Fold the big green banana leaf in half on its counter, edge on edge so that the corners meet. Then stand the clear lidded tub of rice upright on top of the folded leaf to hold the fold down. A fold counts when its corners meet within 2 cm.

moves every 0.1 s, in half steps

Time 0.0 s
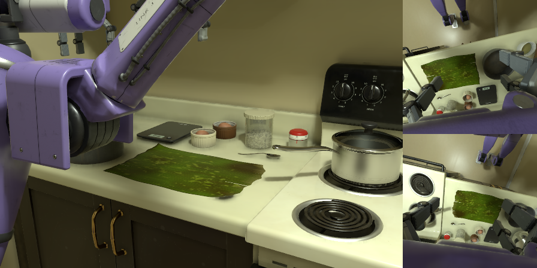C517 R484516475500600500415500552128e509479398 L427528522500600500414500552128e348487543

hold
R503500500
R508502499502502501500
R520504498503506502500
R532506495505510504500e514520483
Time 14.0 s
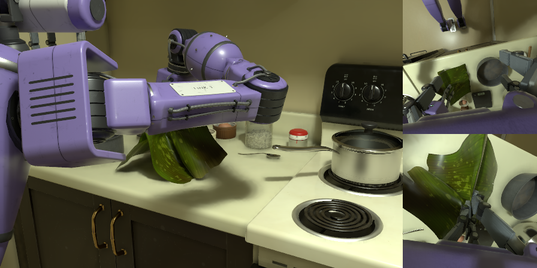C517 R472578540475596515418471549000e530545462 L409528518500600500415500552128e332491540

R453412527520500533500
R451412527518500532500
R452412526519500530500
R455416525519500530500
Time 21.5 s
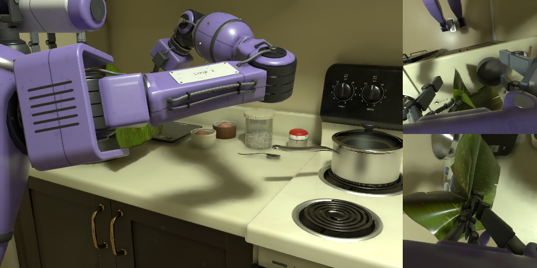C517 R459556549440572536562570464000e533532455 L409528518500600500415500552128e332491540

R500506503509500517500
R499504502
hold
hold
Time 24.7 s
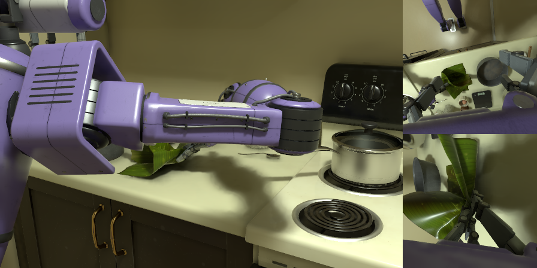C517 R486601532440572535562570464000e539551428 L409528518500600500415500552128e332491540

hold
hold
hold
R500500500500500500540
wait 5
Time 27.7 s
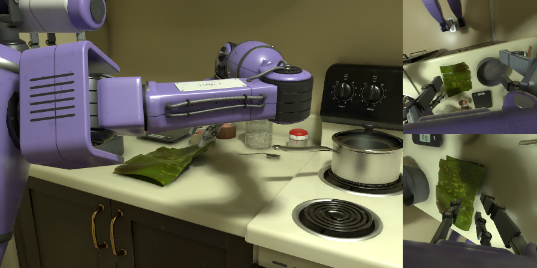C517 R497586537465591520578541453040e537539443 L409528518500600500415500552128e332491540

R495496539482500468500
R492500539482500468500
R492504539482500468500
R492504537485500470500
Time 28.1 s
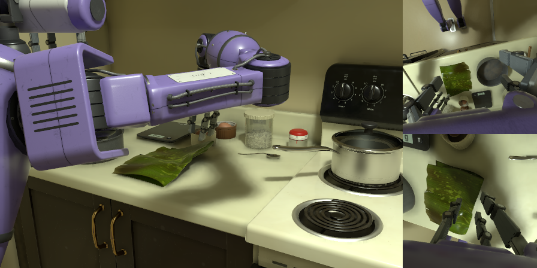C517 R496586545487599507585515449040e530535461 L409528518500600500415500552128e332491540

R493504532487500475500
R496502522491500483500
R497502510
R499500502500500497500
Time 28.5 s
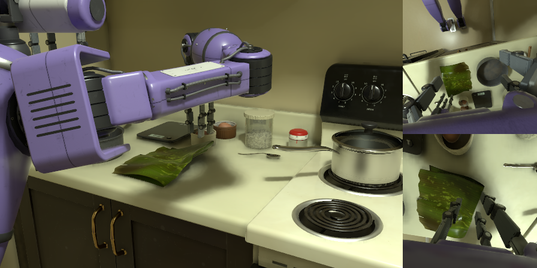C517 R495586550500600500586500449040e524533471 L409528518500600500415500552128e332491540

hold
R500500500
hold
R497504500500500500520
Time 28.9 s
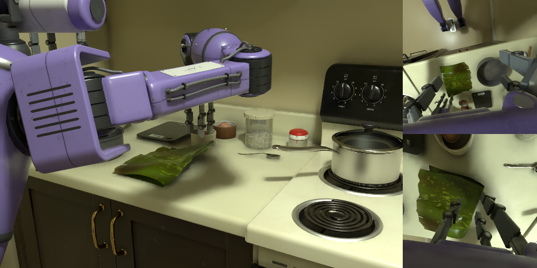C517 R495586550500600500586500449040e524533472 L409528518500600500415500552128e332491540

R484522500
R472540503
R478548503
R491544498
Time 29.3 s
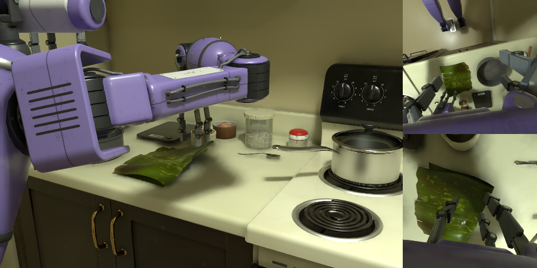C517 R491595551500600500586500449060e523536473 L409528518500600500415500552128e332491540

R503542492
R511538493
R512536494
R509534495
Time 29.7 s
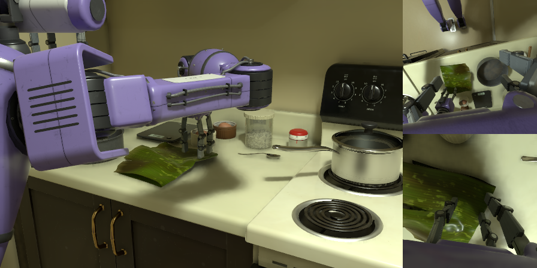C517 R493603549500600500586500449060e524541472 L409528518500600500415500552128e332491540

R507532495e504506495
R507528495
R505516497
R504508498
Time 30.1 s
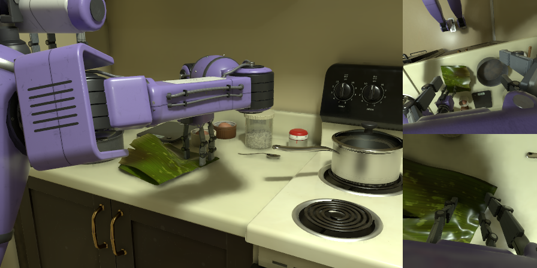C517 R494607548500600500586500449060e525542470 L409528518500600500415500552128e332491540

hold
hold
hold
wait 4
R501468498
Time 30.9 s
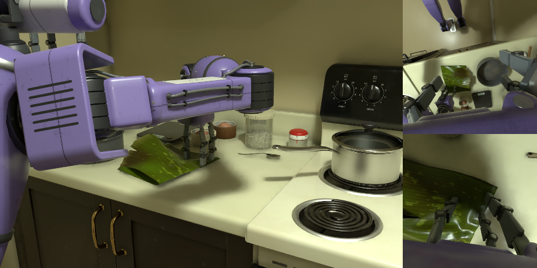C517 R494607548500600500586500449060e525542470 L409528518500600500415500552128e332491540

R501436498
R503416500
R501418498
R501432498
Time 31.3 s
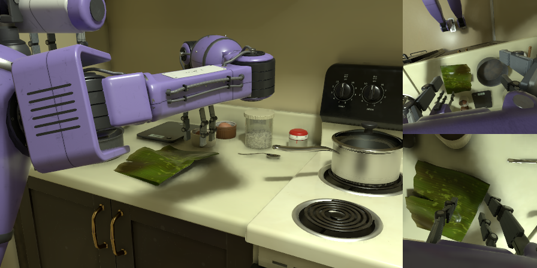C517 R494590548500600500586500449060e526535470 L409528518500600500415500552128e332491540

R500452500
R502472501
R502488501
hold
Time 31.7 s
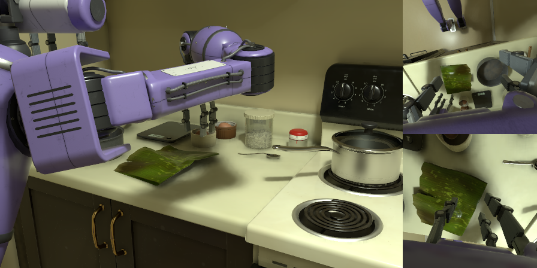C517 R494585548500600500586500449060e525532470 L409528518500600500415500552128e332491540

R500498500
hold
R500500500
R500500500500496500506
R500502500500472500500
R500502500500446500516
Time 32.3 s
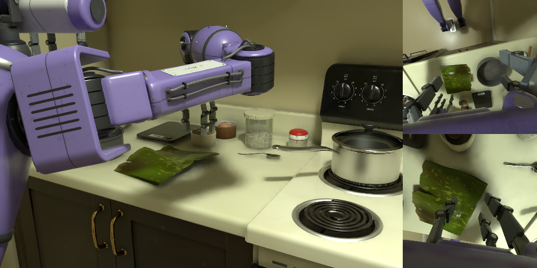C517 R494584548500600500588500452060e525532470 L409528518500600500415500552128e332491540

R500500500500420500500
R500498500500402500513
R500500500500394500500
R500502500500394500514
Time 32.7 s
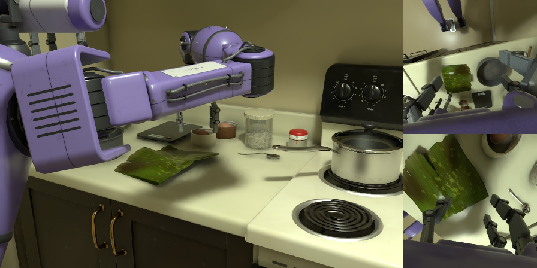C517 R495584548500600500597500524086e525533470 L409528518500600500415500552128e332491540

R500502500500394500500e500500500
R500500500500392500514
R500498500500392500500
R500500500498392499513
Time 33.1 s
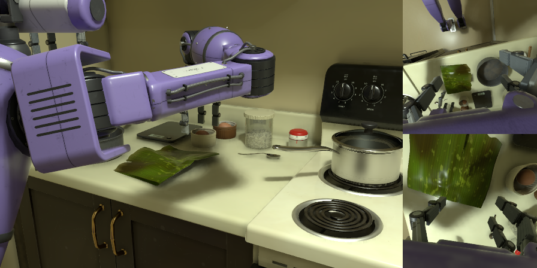C517 R495584548500600501557500582107e525533470 L409528518500600500415500552128e332491540

R500500500498392499500
R500500500500392500514
R500500500500394500500
R504500501501402498500
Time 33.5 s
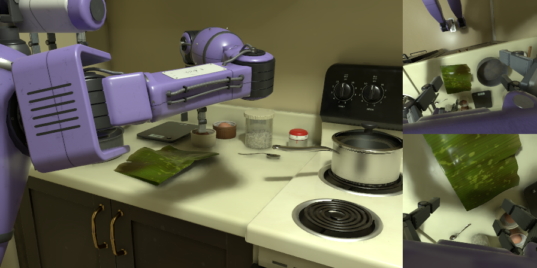C517 R495584548500600500469500595128e525534470 L409528518500600500415500552128e332491540

R528498507507434491500e507490488
R554494512516466482500
R567490512522482479500
R569490513523484477500
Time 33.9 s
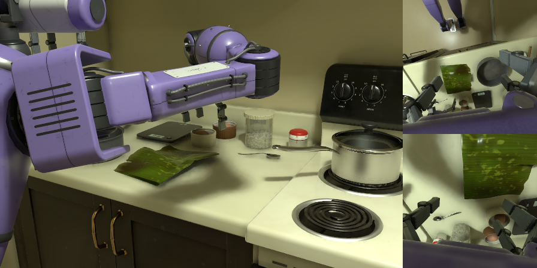C517 R504583550510599511438497578128e528532465 L409528518500600500415500552128e332491540

R569492519523484477500
R567494522522484479500
R563496526522484479500
R561498532523484477500
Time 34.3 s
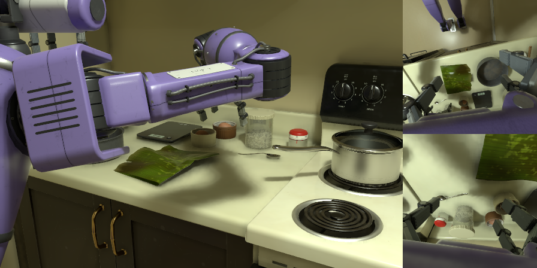C517 R519582555523593529428496569128e532532457 L409528518500600500415500552128e332491540

R557502537524484478500
R554504542524484478500
R553504546523484477500
R549506548523484477500
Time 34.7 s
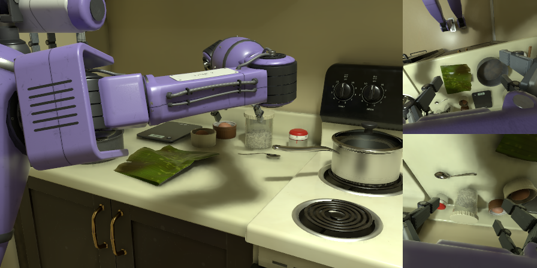C517 R531582564532582548419498559128e534535454 L409528518500600500415500552128e332491540

R541506542522486482500
R533504533517490485500
R520502520510494490500
R508502509
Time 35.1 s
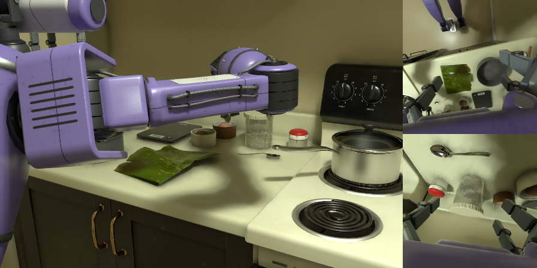C517 R538583571536572560414500552128e534538452 L409528518500600500415500552128e332491540

R503502502503500500500
hold
hold
hold
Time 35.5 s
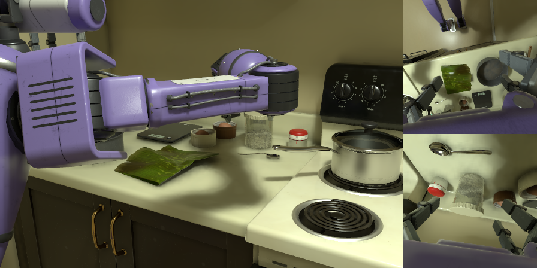C517 R538583572537571560414500552128e534539452 L409528518500600500415500552128e332491540

R511520519
R523542536
R525552543
R525546540
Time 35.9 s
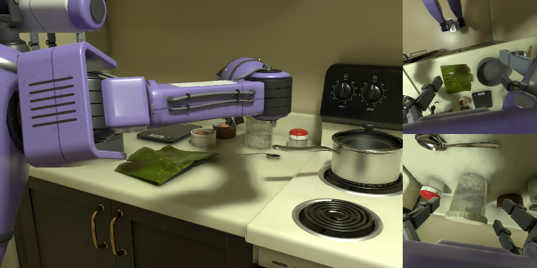C517 R543592579536571560415500552128e532543457 L409528518500600500415500552128e332491540

R521540534
R519536530
R516534528
R513530525
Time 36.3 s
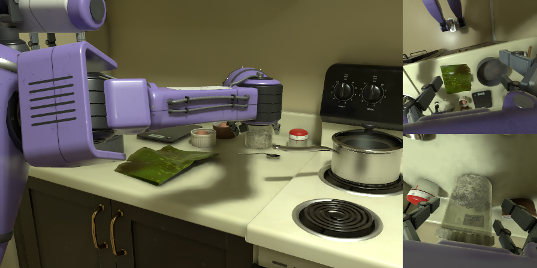C517 R547600586536571560415500552128e529547464 L409528518500600500415500552128e332491540

R509516515
hold
hold
R498500499500500500460
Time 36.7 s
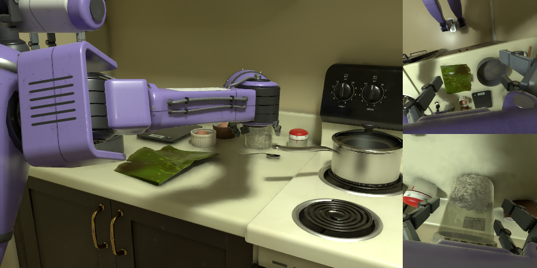C517 R547601587537571560414500552128e528549466 L409528518500600500415500552128e332491540

R500502500500500500460
R499502502500500500460
hold
R500500500500500500460
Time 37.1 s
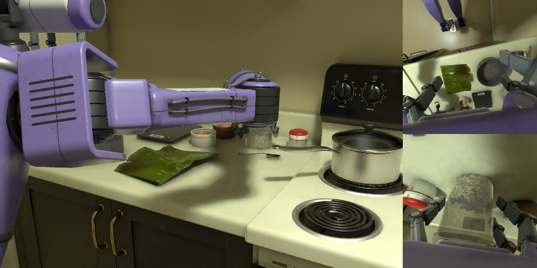C517 R547601587537571560414500552100e528549466 L409528518500600500415500552128e332491540

R500500500500500500460
R500500500
hold
hold
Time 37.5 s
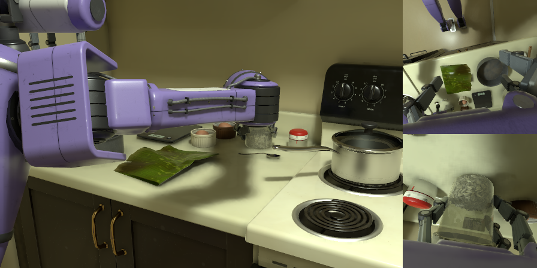C517 R548601587537571560415500552094e528549466 L409528518500600500415500552128e332491540

hold
hold
hold
R497466498
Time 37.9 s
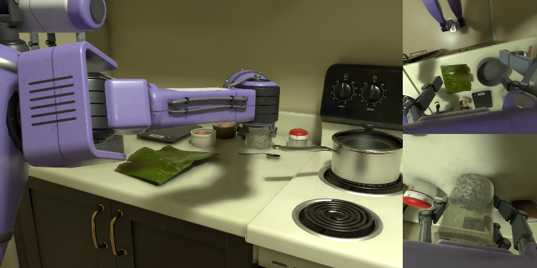C517 R547601587537571560415500552094e528549466 L409528518500600500415500552128e332491540

R493430492
R484404485
R467410474
R443432466
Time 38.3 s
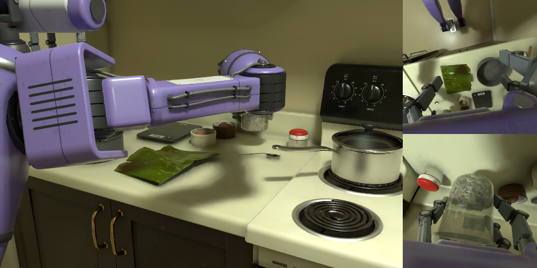C517 R542583582537571561414500552094e530541462 L409528518500600500415500552128e332491540

R422460457
R413482452
R410490453
R407494453e504486488
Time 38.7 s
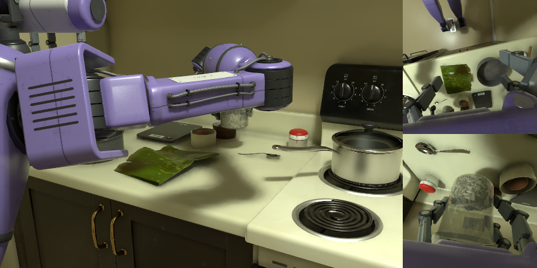C517 R523579572537571561414500552094e532537457 L409528518500600500415500552128e332491540

R409494451
R409494451
R406496452
R406496452
